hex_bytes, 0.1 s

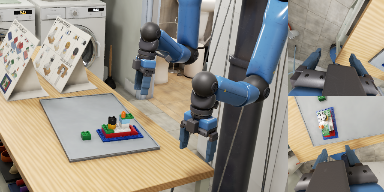R 32 636 1633, -9 99 -12, -36 8 93, 59. L 209 678 1244, 0 100 0, -70 0 72, 94. Base. Camera 808, 3 38 93, 100 -7 0

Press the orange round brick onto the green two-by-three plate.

done
